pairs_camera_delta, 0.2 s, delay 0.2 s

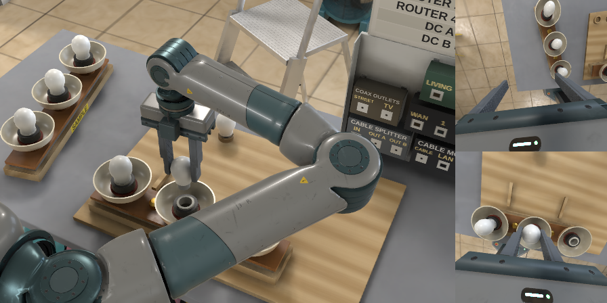R -89 37 1239, 1 71 70, 93 26 -27, 46. L -586 -318 1354, 1 72 70, 90 29 -31, 128. Base. Camera 1917, -1 -72 -70

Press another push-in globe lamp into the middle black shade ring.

R: position x=+4 y=+27 z=-14 rotation rx=-0.9 ry=-0.1 rz=+0.2 grip=-12 | L: position x=+0 y=+0 z=+1 rotation rx=+0.0 ry=+0.0 rz=+0.0 | base forward=+0 left=+0 turn_left=+0.0
